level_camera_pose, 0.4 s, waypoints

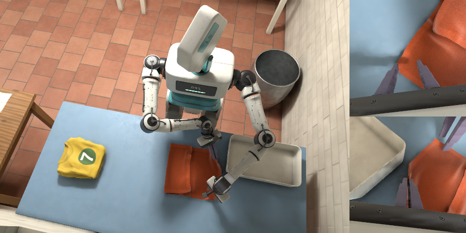R 247 1476 400, 30 82 -49, -90 7 -44, 4. L 223 1489 189, -4 100 -2, -58 -1 82, 52. Base. Camera 1536, 1 91 41, 100 -1 0
R562869350530582451410507456004 L556872297496600498442499582052 B500500500

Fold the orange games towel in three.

R562869350530582451410507456000 L557876297495600497444500583052
